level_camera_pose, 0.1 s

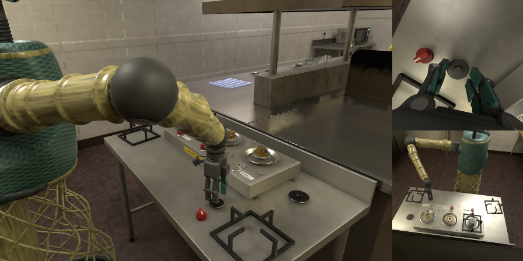R 55 601 832, 1 100 0, 55 0 83, 49. Base. Camera 1475, -1 38 92, 100 3 0
R514650458501600500555500583049 B500500500

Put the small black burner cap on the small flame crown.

R514652458
